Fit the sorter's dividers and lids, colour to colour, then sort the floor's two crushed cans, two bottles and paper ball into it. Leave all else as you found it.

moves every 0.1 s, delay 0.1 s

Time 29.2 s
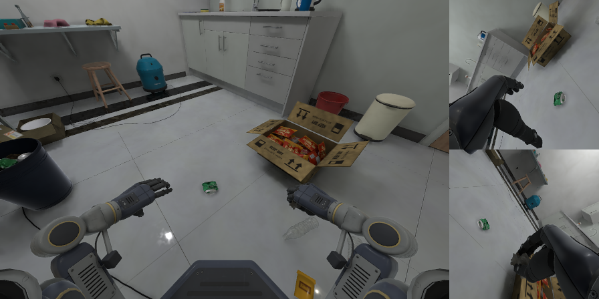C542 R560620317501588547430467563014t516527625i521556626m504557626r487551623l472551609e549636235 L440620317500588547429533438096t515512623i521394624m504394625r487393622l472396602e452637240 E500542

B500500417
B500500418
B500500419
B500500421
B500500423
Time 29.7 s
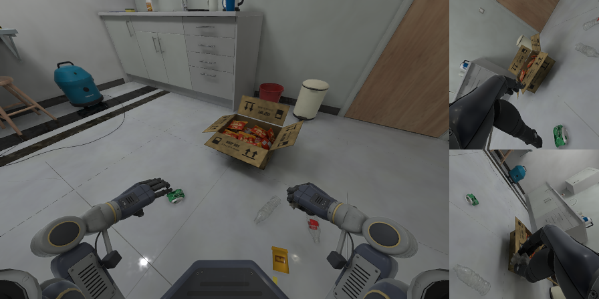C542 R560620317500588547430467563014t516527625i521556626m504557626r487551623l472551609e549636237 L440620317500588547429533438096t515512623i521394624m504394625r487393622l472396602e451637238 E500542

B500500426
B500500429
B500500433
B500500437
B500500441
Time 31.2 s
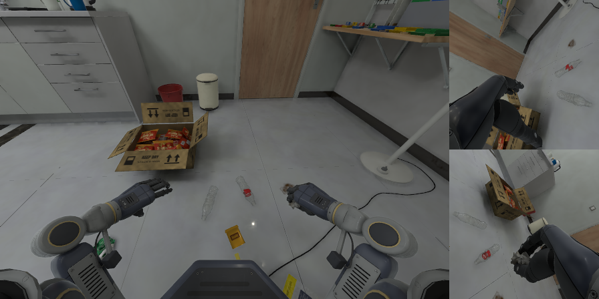C542 R560620317501588547430467563014t516527625i521556626m504557626r487551623l472551609e549636237 L440620317500588547429533438096t515512623i521394624m504394625r487393622l472396602e451637238 E500542

hold
hold
hold
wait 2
R500497499 L500497500
R500494499e500494500 L500494500e500494500
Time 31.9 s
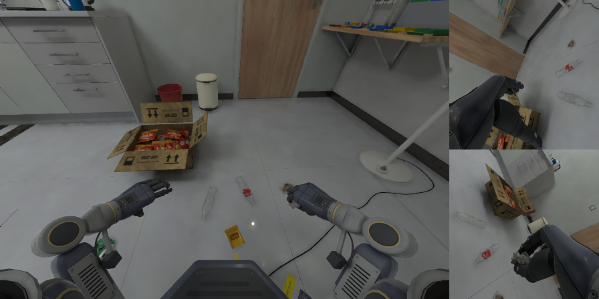C542 R560620317501588547430467563014t516527625i521555626m504557626r487551623l472551609e549636237 L440620317500588547429533438096t515512623i521394624m504394625r487393622l472396602e451637238 E500542

R500490500e499489499 L500490499e501489498
R500487500e499486498 L500488499e501486498
R500485500e500485499 L500485500e500485499
R500482500e500482500 L500481500e500482500
R500479499e500480501 L500478499e499480501
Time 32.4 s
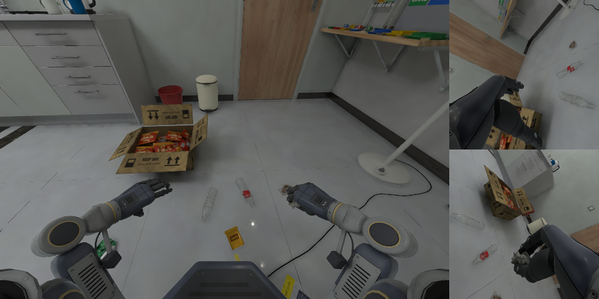C542 R560620317501588547430467563014t516527625i521555626m504557626r487551623l472551609e549636237 L440620317500588547429533438096t515512623i521394624m504394625r487393622l472396602e451637238 E500542

R500476499e502480503 L500476499e498480503
R500474500e503480506 L500475500e497480505
R500476500e502480504 L500476500e498480503
R500479499e500480500 L500479499e500480500
R500480499e499480499 L500480499e501480499
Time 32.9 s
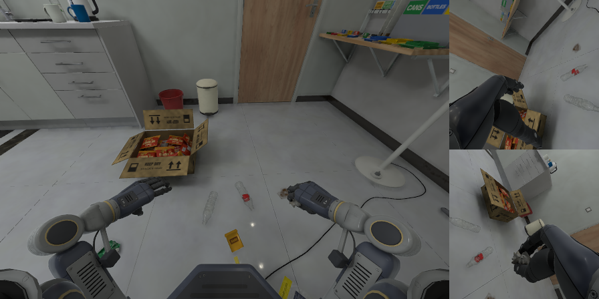C542 R560618317501588547430467563014t516527625i521555626m504557626r487551623l472551609e550637239 L441618317500588547429533438096t515512623i521394624m504394625r487393622l472396602e450637240 E500542

R500480499e500480499 L500480499e500480499
R500480500e500480500 L500480500e500480500
R500481500e499480499 L500481500e501480499
R500480500e500480499 L500480500e500480500
R500480499e500480499 L500480499e500480499
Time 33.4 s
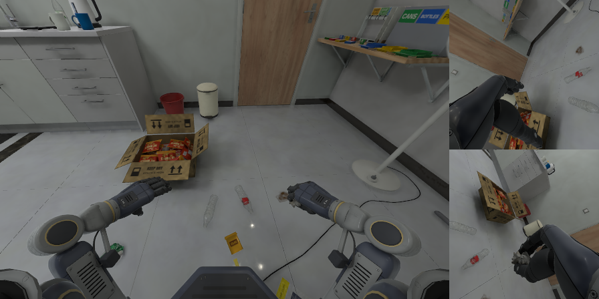C542 R560618317501588547430467563014t516527625i521555626m504557626r487551623l472551609e550637239 L441618317500588547429533438096t515512623i521394624m504394625r487393622l472396602e450637240 E500542

R500479499e500480500 L500479499e500480500
R500479499e500480500 L500479499e500480500
R500480500e500480499 L500480499e500480499
R500479500e500480500 L500479500e500480500
R500479499e500479500 L500479500e500480500
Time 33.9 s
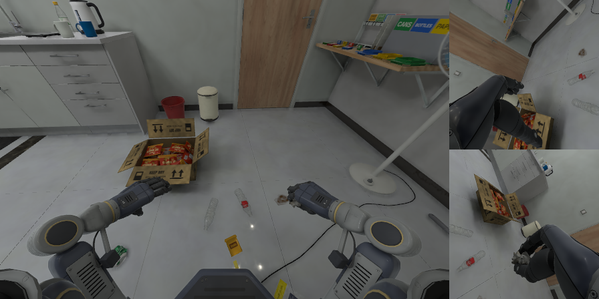C542 R560618317501588547430467563014t516527625i521555626m504557626r487551623l472551609e550637239 L441618317500588547429533438096t515512623i521394624m504394625r487393622l472396602e450637240 E500542

R500480499e499480499 L500480499e501480499
R500479499e500480500 L500479499e500480500
R500479499e500480500 L500479499e500480500
R500480500e500480499 L500480500e500480499
R500479500e500480500 L500479500e500480500
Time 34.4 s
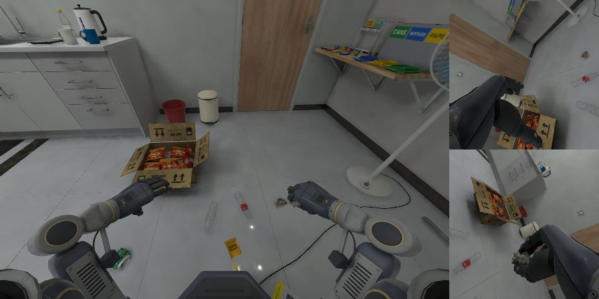C542 R560618316501588547430467563014t516527625i521555626m504557626r487551623l472551609e550637239 L440618317500588547429533438096t515512623i521394624m504394625r487393622l472396602e450637240 E500542

R500480499e500479500 L500480499e500479500
R500479499e500480500 L500479499e500480501
R500480499e500480500 L500480499e500480500
R500479500e500480501 L500479500e500480500
R500479500e500480500 L500479499e500480500
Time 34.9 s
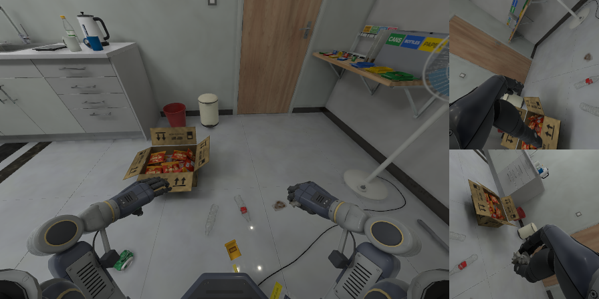C542 R560618317501588547430467563014t516527625i521555626m504557626r487551623l472551609e550637239 L441618317500588547429533438096t515512623i521394624m504394625r487393622l472396602e450637240 E500542

R500481499e499480499 L500481499e501480499
R500481499e499480499 L500481499e501480499
R500479499e500480500 L500479500e500480501
R500478499e501480501 L500478500e499480501
R500479499e500480501 L500479499e499480500
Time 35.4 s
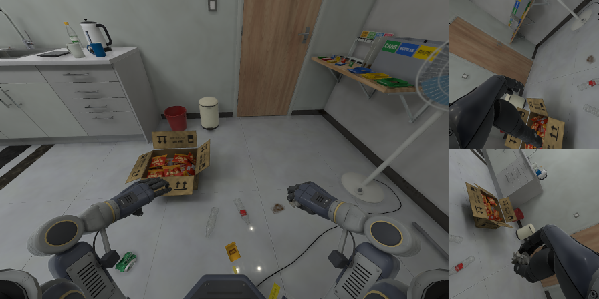C542 R560618317501588547430467563014t516527625i521555626m504557626r487551623l472551609e550637238 L440618317500588547429533438096t515512623i521394624m504394625r487393622l472396602e450637240 E500542

R500480500e500480500 L500480499e500480499
R500481500e500480499 L500480499e501480499
R500480499e500480499 L500480499e501480500
R500480499e500480500 L500480499e500480500
R500481499e499480498 L500482499e501480498
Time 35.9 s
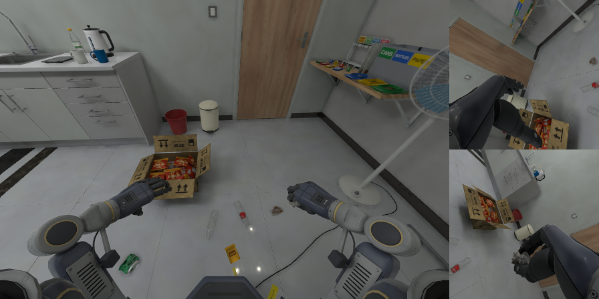C542 R560618317501588547430467563014t516527625i521555626m504557626r487551623l472551609e550637238 L440618317500588547429533438096t515512623i521394624m504394625r487393622l472396602e450637240 E500542

R500484499e497480495 L500484499e503480495
R500487499e497482494 L500487499e503482495
R500491499e498488497 L500491499e502488497
R500494499e500494500 L500495500e500494500
hold
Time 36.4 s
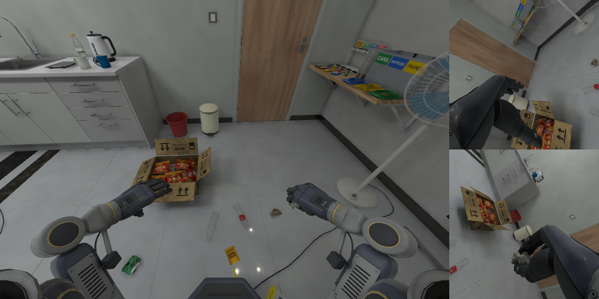C542 R560620317501588547430467563014t516527625i521555626m504557626r487551623l472551609e549636237 L441620317500588547429533438096t515512623i521394624m504394625r487393622l472396602e452636238 E500542

hold
L500498499
hold
hold
hold
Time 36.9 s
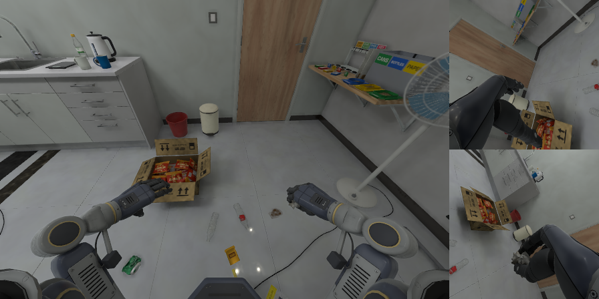C542 R560620317501588547430467563014t516527625i521555626m504557626r487551623l472551609e549636237 L441620317500588547429533438096t515512623i521394624m504394625r487393622l472396602e451637238 E500542

R500497500 L500497499
R500494499e500495500 L500494499e500495500
R500491499e499490498 L500491499e501490499
R500487499e499486498 L500488499e501486498
R500485499e500484500 L500485499e500484499
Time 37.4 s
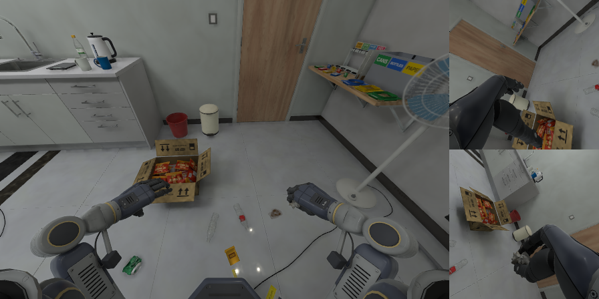C542 R560620317501588547430467563014t516527625i521555626m504557626r487551623l472551609e549637237 L440620317500588547429533438096t515512623i521394624m504394625r487393622l472396602e451637238 E500542

R500482499e500482500 L500481499e500482500
R500479499e501481502 L500478499e499481502
R500475499e502481505 L500476499e497480504
R500474499e503481506 L500475499e497481505
R500477499e501480502 L500477499e498480503
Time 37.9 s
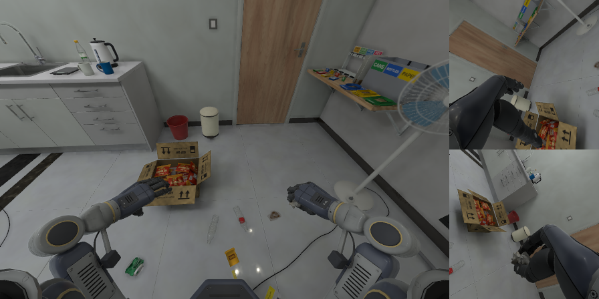C542 R560619317501588547430467563014t516527625i521555626m504557626r487551623l472551609e549638238 L440618317500588547429533438096t515512623i521394624m504394625r487393622l472396602e451638239 E500542

R500479499e500480500 L500479499e500480501
R500480499e500480500 L500480499e500480500
R500480499e500480500 L500480499e500480500
R500480499e500480500 L500479499e500480500
R500481499e500480499 L500480499e500480499
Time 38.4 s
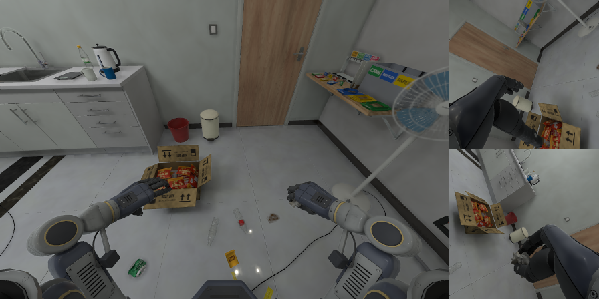C542 R560618316501588547430467563014t516527625i521555626m504557626r487551623l472551609e550638239 L440618317500588547429533438096t515512623i521394624m504394625r487393622l472396602e450638240 E500542

R500480499e500480500 L500480499e500480500
R500480499e500480500 L500480499e500480500
R500480500e500480499 L500481500e500480499
R500479500e500480500 L500480499e500480500
R500479499e500480500 L500479499e500480500
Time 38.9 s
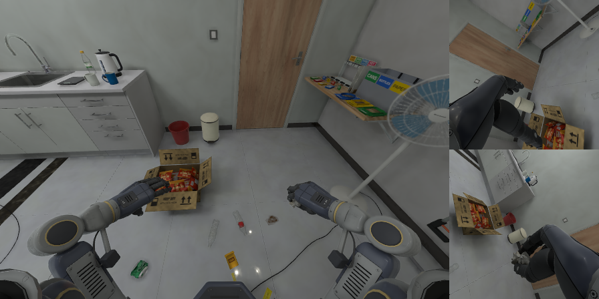C542 R560618317501588547430467563014t516527625i521555626m504557626r487551623l472551609e550638238 L440618317500588547429533438096t515512623i521394624m504394625r487393622l472396602e450638239 E500542

R500480499e499480499 L500480499e500480500
R500479499e500480500 L500479499e499480501
R500479499e500480501 L500479499e500480501
R500480499e500480500 L500480499e500480500
R500481499e500480499 L501480499e500480499
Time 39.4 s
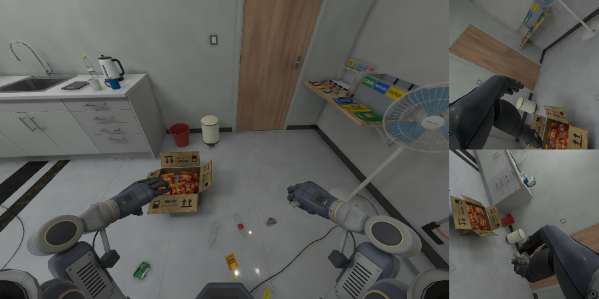C542 R560618317501588547430467563014t516527625i521555626m504557626r487551623l472551609e550638239 L440618317500588547429533438096t515512623i521394624m504394625r487393622l472396602e450638240 E500542

R500481499e499480499 L500480499e500480499
R500479499e500480501 L500479499e500480501
R500479499e500480501 L500480499e500480501
R500480499e500480499 L500480499e500480499
R500480499e500480500 L499480499e500480500
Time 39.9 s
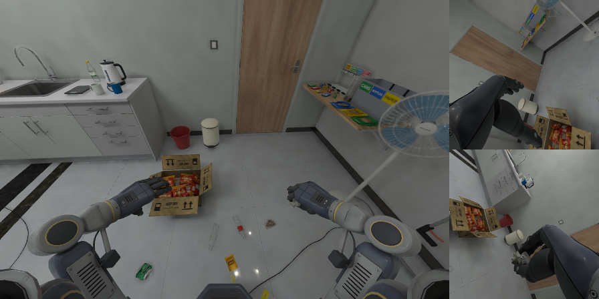C542 R560618317501588547430467563014t516527625i521555626m504557626r487551623l472551609e550638239 L441618317500588547429533438096t515512623i521394624m504394625r487393622l472396602e450638240 E500542

R500480499e500480500 L500480499e500480500
R500479499e500480500 L501480499e500480500
R500479499e500480500 L500479499e500480500
R500479499e500480500 L500479499e500480500
R500480499e500480499 L500480499e500480500
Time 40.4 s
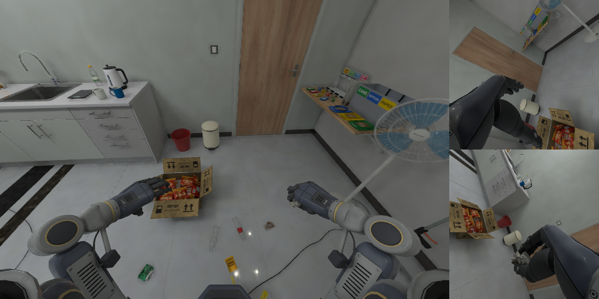C542 R560618317501588547430467563014t516527625i521555626m504557626r487551623l472551609e550638238 L441618317500588547429533438096t515512623i521394624m504394625r487393622l472396602e450638239 E500542

R500480498e500480500 L500479499e500480500
R500479498e500480500 L500479499e499480501
R500479499e500480500 L500480499e500480500
R500480499e500480500 L500480499e500480500
R500480499e500480500 L500480498e500480500
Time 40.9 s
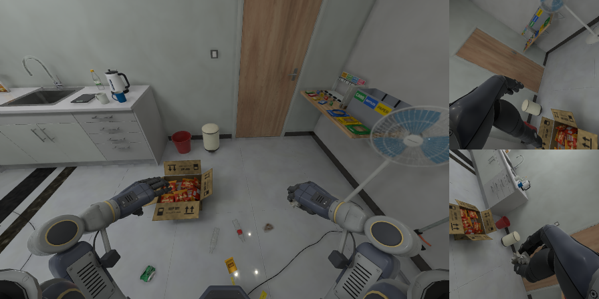C542 R560618317501588547430467563014t516527625i521555626m504557626r487551623l472551609e550638238 L441618317500588547429533438096t515512623i521394624m504394625r487393622l472396602e450638239 E500542

R500481499e500480500 L500480498e500480499
R500481499e499480499 L500481499e501480499
R500483499e498480497 L500483499e502480497
R500486499e497480494 L500486499e504480494
R501489499e498485496 L499489499e502485496
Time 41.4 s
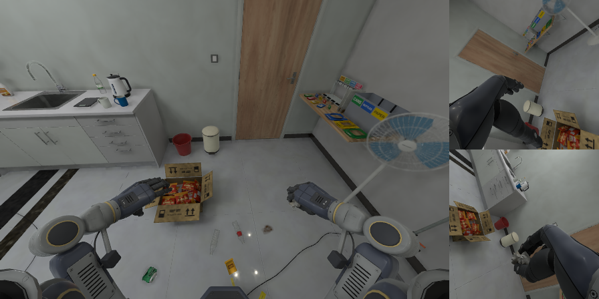C542 R560619317501588547430467563014t516527625i521555626m504557626r487551623l472551609e549638238 L441619317500588547429533438096t515512623i521394624m504394625r487393622l472396602e451638239 E500542

R500492498e500492499 L500493499e500492499
R500496499e500498501 L500496499e499498501
hold
hold
hold
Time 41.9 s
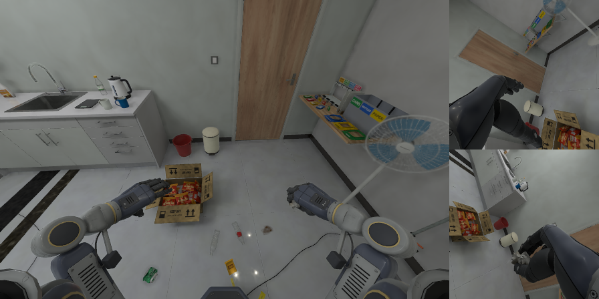C542 R561620317501588547430467563014t516527625i521555626m504557626r487551623l472551609e549636236 L440620317500588547429533438096t515512623i521394624m504394625r487393622l472396602e451637238 E500542

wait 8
R500499498
hold
B501498500
B503493500
B506487501
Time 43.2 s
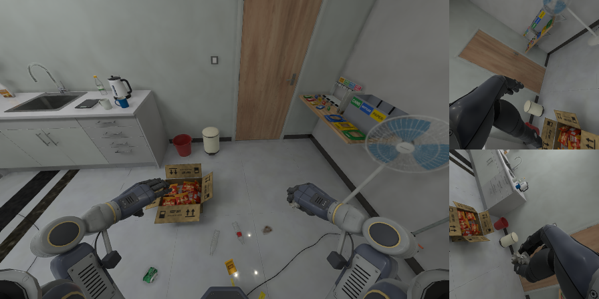C542 R561620317501588547430467563014t516527625i521555626m504557626r487551623l472551609e549636237 L440620317500588547429533438096t515512623i521394624m504394625r487393622l472396602e452637238 E500542

B509481503
B511476503
B513470503
B516466504
B518462505
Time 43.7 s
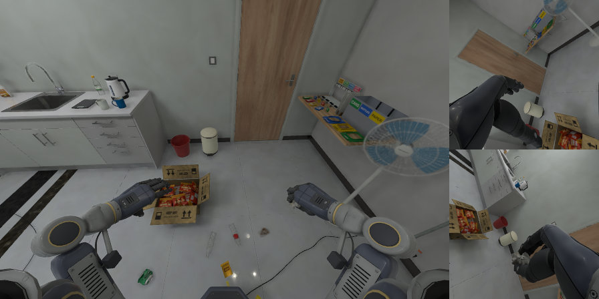C542 R561620317501588547430467563014t516527625i521555626m504557626r487551623l472551609e549636237 L441620317500588547429533438096t515512623i521394624m504394625r487393622l472396602e452637238 E500542

B520457506
B522453506
B524450506
B525446506
B526443507
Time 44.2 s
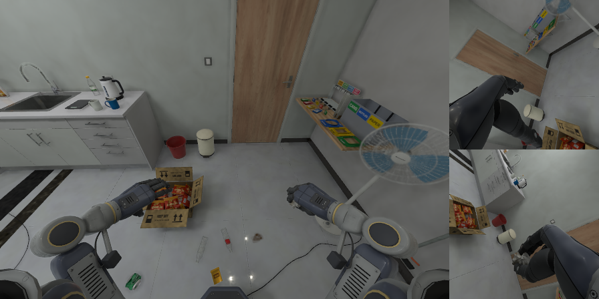C542 R561620317501588547430467563014t516527625i521555626m504557626r487551623l472551609e549636237 L441620317500588547429533438096t515512623i521394624m504394625r487393622l472396602e452637238 E500542

L502499499 B528441508
B529439508
B529437507
B530436507
B530435508
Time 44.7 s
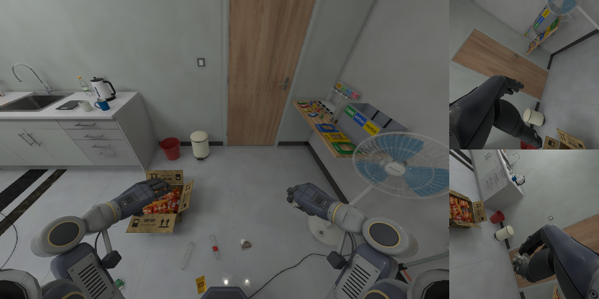C542 R561620317501588547430467563014t516527625i521555626m504557626r487551623l472551609e552636239 L441620317500588547429533438096t515512623i521394624m504394625r487393622l472396602e455637239 E500542

B530435509
B530435508
B530436508
B530438508
B529439508
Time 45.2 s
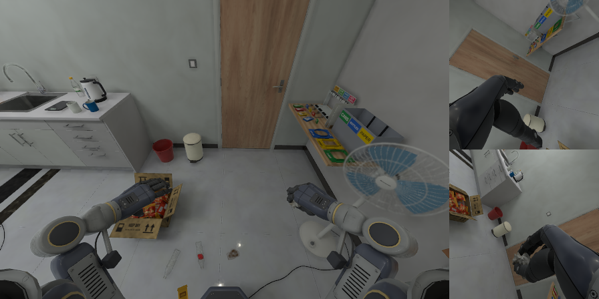C542 R560620317501588547430467563014t516527625i521555626m504557626r487551623l472551609e548636237 L440620317500588547429533438096t515512623i521394624m504394625r487393622l472396602e451637238 E500542

B527441507
B526444507
B525447506
B523450506
B521454506
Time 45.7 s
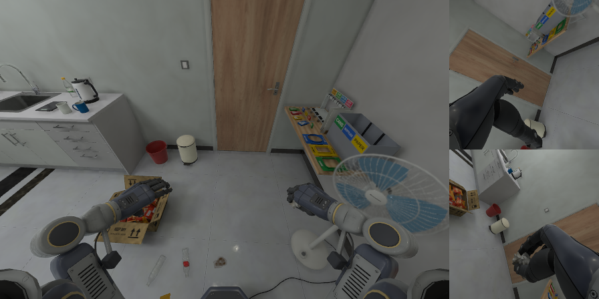C542 R560620316500588547430467563014t516527625i521555626m504557626r487551623l472551609e551636238 L440620317500588547429533438096t515512623i521394624m504394625r487393622l472396602e454637239 E500542

B520458505
B518462504
B515467504
B513472504
B510477503
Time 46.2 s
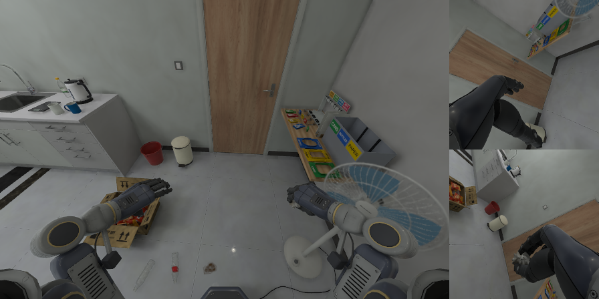C542 R560620316500588547430467563014t516527625i521555626m504557626r487551623l472551609e549636237 L440620317500588547429533438096t515512623i521394624m504394625r487393622l472396602e452637238 E500542

B508483502
B506488501
B503493501
B502498501
B505500500
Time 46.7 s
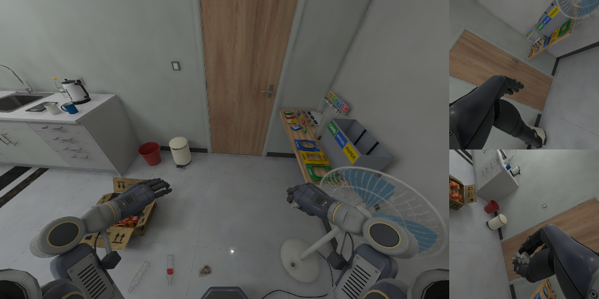C542 R560620316500588547430467563014t516527625i521555626m504557626r487551623l472551609e548636236 L440620317500588547429533438096t515512623i521394624m504394625r487393622l472396602e451637237 E500542

B511499500
B518498500
B525497501
B531496501
B536496501
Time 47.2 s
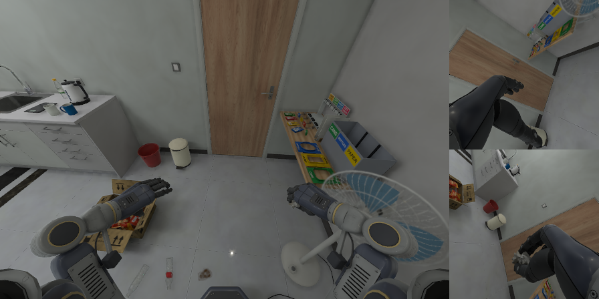C542 R561620317501588547430467563014t516527625i521555626m504557626r487551623l472551609e549637240 L441620318500588547429533438096t515512623i521394624m504394625r487393622l472396602e452637241 E500542

B540495500
B545495501
B549495501
B553494501
B556493501
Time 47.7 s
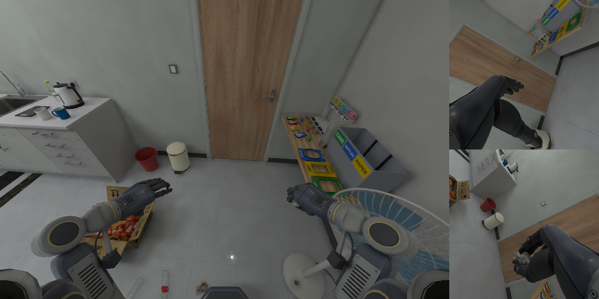C542 R560620317501588547430467563014t516527625i521555626m504557626r487551623l472551609e549637237 L440620317500588547429533438096t515512623i521394624m504394625r487393622l472396602e451637239 E500542

B558493501
B560493501
B562493502
B562493502
B562493501
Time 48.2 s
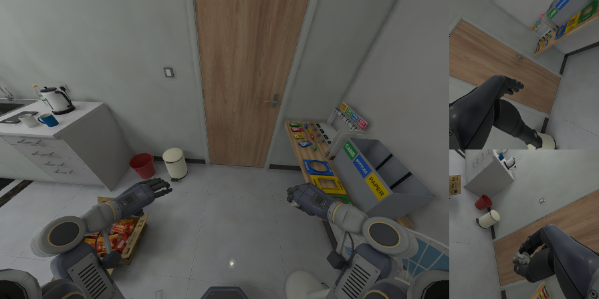C542 R560620317501588547430467563014t516527625i521555626m504557626r487551623l472551609e549636237 L440620317500588547429533438096t515512623i521394624m504394625r487393622l472396602e451637238 E500542

B561493501
B560493501
B558494501
B555494501
B552494501
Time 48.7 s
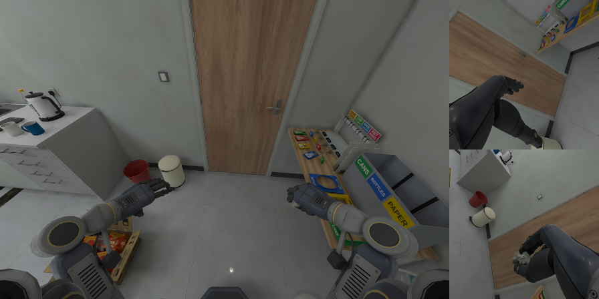C542 R560620316501588547430467563014t516527625i521555626m504557626r487551623l472551609e548636236 L440620317500588547429533438096t515512623i521394624m504394625r487393622l472396602e451637237 E500542

B548494501
B544495501
B539496501
B534496501
B528497501
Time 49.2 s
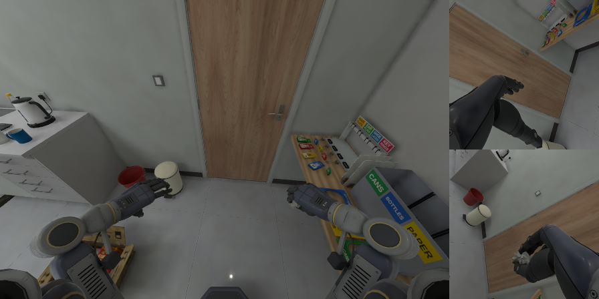C542 R560620316501588547430467563014t516527625i521555626m504557626r487551623l472551609e548636236 L440620317500588547429533438096t515512623i521394624m504394625r487393622l472396602e451636237 E500542

B522497501
B516498500
B510499500
B504500500
B503501497
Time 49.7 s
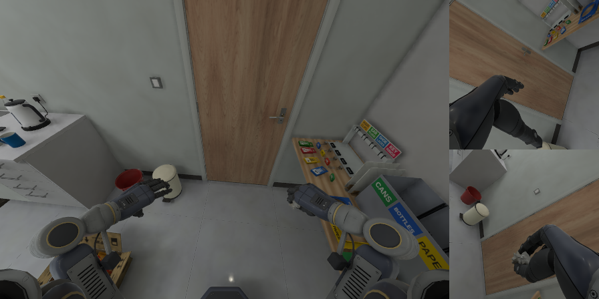C542 R560620316501588547430467563014t516527625i521555626m504557626r487551623l472551609e548636236 L440620316500588547429533438096t515512623i521394624m504394625r487393622l472396602e451636237 E500542

B506502491
B511504484
B515506478
B520507472
B524508467
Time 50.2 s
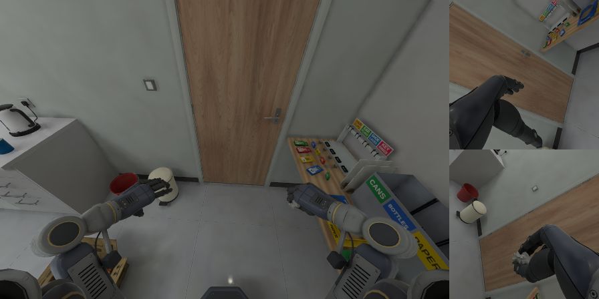C542 R560620317500588547430467563014t516527625i521555626m504557626r487551623l472551609e548637238 L440619318500588547429533438096t515512623i521394624m504394625r487393622l472396602e451637239 E500542

B528510461
B531511455
B535512449
B538513445
B542514441
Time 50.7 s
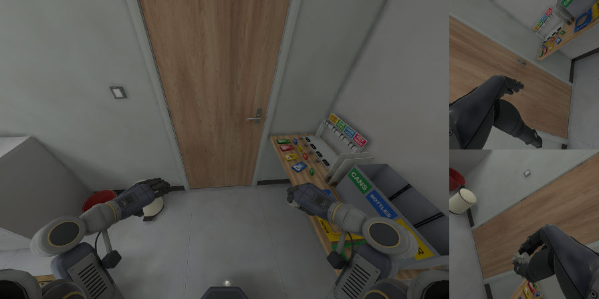C542 R560620317501588547430467563014t516527625i521555626m504557626r487551623l472551609e549637237 L441620317500588547429533438096t515512623i521394624m504394625r487393622l472396602e451637238 E500542

B545515436
B548516432
B550516429
B552516426
B554517423
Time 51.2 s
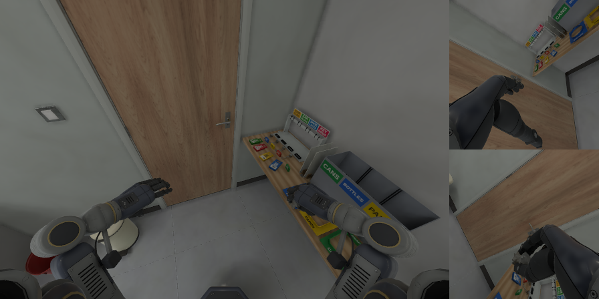C542 R561620317501588547430467563014t516527625i521555626m504557626r487551623l472551609e549637237 L441620317500588547429533438096t515512623i521394624m504394625r487393622l472396602e452637238 E500542

B556517421
B557518419
B557518418
B558518417
B559518417
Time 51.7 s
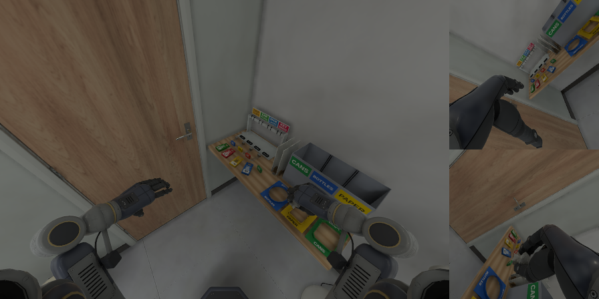C542 R561620317501588547430467563014t516527625i521555626m504557626r487551623l472551609e549636237 L441620317500588547429533438096t515512623i521394624m504394625r487393622l472396602e452637238 E500542

B558518417
B557518418
B557518420
B556517421
B554517423
